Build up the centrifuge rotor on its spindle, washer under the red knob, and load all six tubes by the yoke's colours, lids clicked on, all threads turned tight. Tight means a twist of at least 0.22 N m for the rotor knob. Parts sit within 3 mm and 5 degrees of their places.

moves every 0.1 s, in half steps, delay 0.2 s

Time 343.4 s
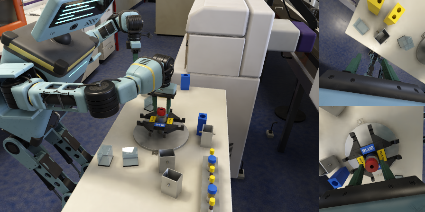C531 R502651489499600500405499531046e454601430 L468635585500600500516500401059e437597655

R500500500500404500500
R500500500500394500500e499500498
R500500500500392500500
R500500500500392500500
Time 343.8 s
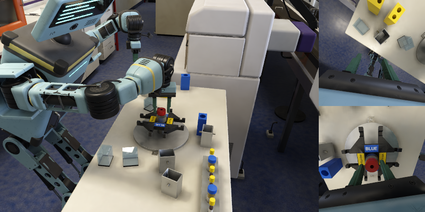C531 R502651489499600500400499491046e454602430 L468635585500600500516500401059e437597655

R500502500500392500500
R500500500500392500500e499500498
R500500500500392500500
R500498500500390500500
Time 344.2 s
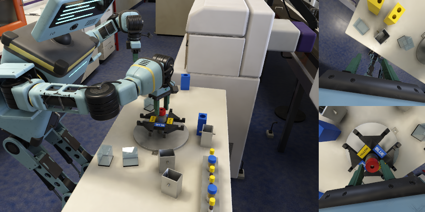C531 R502651490500600500430500429046e454604430 L468635585500600500516500401059e437597655

R499502498499392503500
R500500500500392500500e500498500
R500500500500392500500
R500498500500392500500
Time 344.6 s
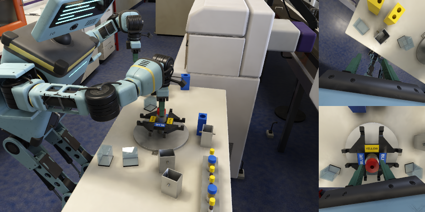C531 R502651489499600500512500401046e454604430 L468635585500600500516500401059e437597655

R500500500500392500500
R500500500500392500500
R500500500500392500500e500500500
R500500500500392500500
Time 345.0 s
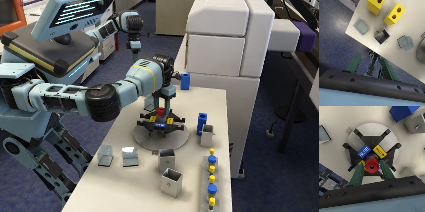C531 R502651489499600500579501439046e454605430 L468635585500600500516500401059e437597655

R500500500500392500500
R500502500500392500500e501500502
R500500500500392500500
R500498500500392500500
